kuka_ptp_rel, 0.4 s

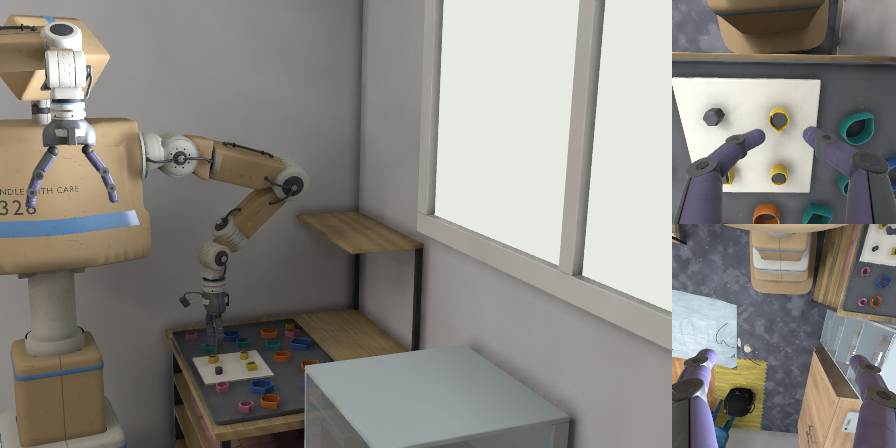R joints 146 -17 -99 71 -84 58 87, 283 25 513, 0 0 -100, 0 100 0, 126, tips 0 -74 146, 0 74 147. L joints -2 81 -107 131 27 -47 71, -27 385 55, -1 -1 -100, -100 3 1, 36, tips 0 27 146, 0 -26 146. Torso joints 589. Base. Camera 1780 -155 781, -88 43 -21, 43 90 1

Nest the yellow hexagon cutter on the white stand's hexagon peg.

L: PTP_REL {A1 -5.47, A2 7.85, A3 -3.70, A4 -7.26, A5 5.08, A6 16.26, A7 -6.18}
L: GRIP(36.8)
